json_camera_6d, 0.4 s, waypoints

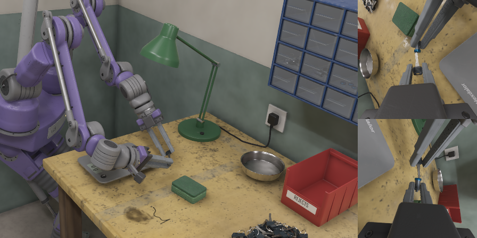R -38 142 1433, 72 17 68, 59 -67 -45, 12. L -39 106 1480, 47 88 9, -88 46 13, 20. Camera 824, 9 -89 -45
{"right": {"position": [-0.038, 0.142, 1.433], "rotation": [-0.374, -0.724, 0.580, 0.589, -0.668, -0.455], "gripper": 0.012}, "left": {"position": [-0.039, 0.106, 1.480], "rotation": [-0.078, 0.142, -0.987, -0.879, 0.457, 0.135], "gripper": 0.020}}

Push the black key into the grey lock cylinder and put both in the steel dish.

{"right": {"position": [-0.038, 0.141, 1.434], "rotation": [-0.378, -0.725, 0.575, 0.589, -0.668, -0.455], "gripper": 0.000}, "left": {"position": [-0.041, 0.110, 1.478], "rotation": [-0.090, 0.173, -0.981, -0.882, 0.443, 0.159], "gripper": 0.011}}
